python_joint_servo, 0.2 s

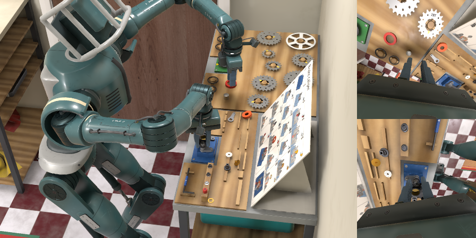R joints 108 20 -111 106 -77 71 -28, 402 -37 64, 0 1 -100, -95 -32 0, 24. L joints 109 50 -107 101 -78 85 68, 467 242 112, -1 -1 -100, 33 -94 0, 24. Torso joints 363. Base. Camera 630 -1411 1428, -16 73 -67, 98 17 -5
right.servo_j([1.882, 0.350, -1.937, 1.844, -1.341, 1.248, -0.491])
right.gripper.move(0.024)
left.servo_j([1.895, 0.871, -1.868, 1.755, -1.365, 1.491, 1.180])
left.gripper.move(0.024)
torso.move(0.363)
base.move(0.000, 0.000, 0.000)

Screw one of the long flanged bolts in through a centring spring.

right.servo_j([1.886, 0.352, -1.933, 1.844, -1.335, 1.252, -0.494])
